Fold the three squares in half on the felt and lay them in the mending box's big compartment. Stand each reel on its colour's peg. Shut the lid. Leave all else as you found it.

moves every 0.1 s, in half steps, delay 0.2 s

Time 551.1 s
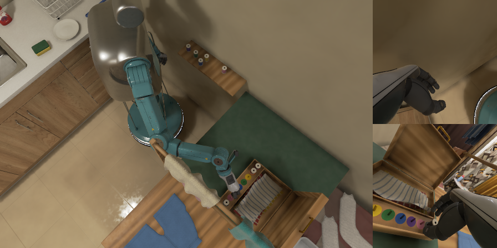C569 R543824296504599487544487411037t515520624i521573625m504572625e458787342 L432927536480594473445466424030t515476624i521431625m504431625e398810553

R522486580499468502500
R521486584499468502500
R522486587500468500500
R524486589500468500500i500501500
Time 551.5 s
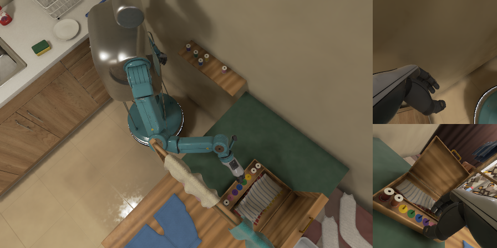C569 R547820313505599488563487423038t515520624i521573625m504573625e457789343 L432927536480594473445466424030t515476624i521431625m504431625e398810553

R523486593499468502500e510496503
R523486593499470502500e514494502
R520488594499470502500
R520488594499468502500
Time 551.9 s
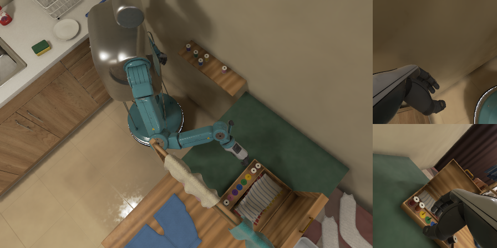C569 R553817335507599488580487442038t515520624i521574625m504573625e459788343 L432927536480594473445466424030t515476624i521431625m504431625e398810552

R520488596499468502500
R520490596500468500500
R518490596500468500500
R516490593499468502500t500499500m500501500
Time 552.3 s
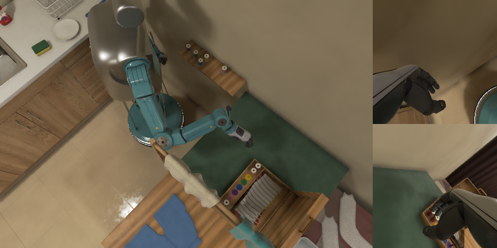C569 R557814354509599489591487460038t515520624i521574625m504573625e464789346 L432927536480594473445466424030t515476624i521431625m504431625e398810552

R514490593499470502500
R513490590499470502500
R509492589499468502500
R508492585500468500500i500501500
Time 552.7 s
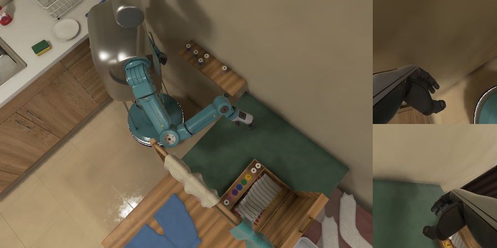C569 R561812374510599490598488482039t515520624i521574625m504574625e471790351 L432927536480594473445466424030t515476624i521431625m504431625e398810552

R507492583500468500500
R503494580499468502500
R500494577499468502500
R497494572499468502500t500499500
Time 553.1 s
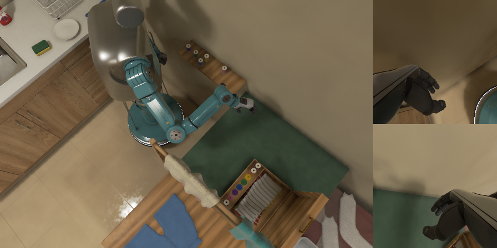C569 R562811394511599491599489509040t515520624i521574625m504574625e478791356 L432927536480594473445466424030t515476624i521431625m504431625e398810552

R495496565500470500500
R492498560500470500500
R487498555499468502500
R484496552499468502500
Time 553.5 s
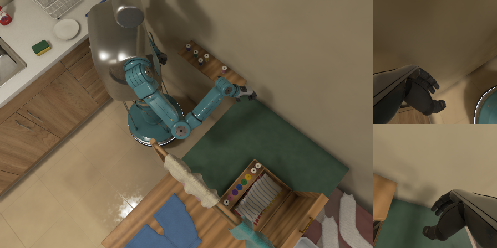C569 R562810407512599493595490528040t515519624i521575625m504574625e482791361 L432927536480594473445466424030t515476624i521431625m504431625e398810552

R480498544498466499500
R476498541499464498500
R477498539501462498500
R476498537500462500500
